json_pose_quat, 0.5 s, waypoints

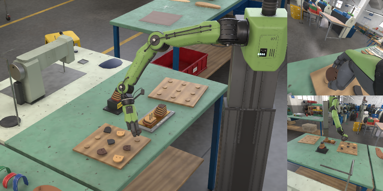R 132 -584 73, 0 15 -99, 99 15 2, 43, tips 15 14 124, 24 71 125, 6 74 125, -10 43 56. Base. Camera 1891 -400 1283, -87 -7 -49, -8 100 -1
{"arm": {"position": [0.132, -0.584, 0.073], "rotation": [0.048, -0.650, -0.757, -0.055], "gripper": 0.043, "thumb": [0.015, 0.014, 0.124], "index": [0.024, 0.071, 0.125], "middle": [0.006, 0.074, 0.125], "ring": [-0.010, 0.043, 0.056]}, "base": [0.000, 0.000, 0.000]}

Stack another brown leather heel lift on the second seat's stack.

{"arm": {"position": [0.131, -0.583, 0.120], "rotation": [0.098, -0.606, -0.782, -0.112], "gripper": 0.029, "thumb": [0.017, 0.046, 0.116], "index": [0.022, 0.052, 0.120], "middle": [0.006, 0.060, 0.120]}}
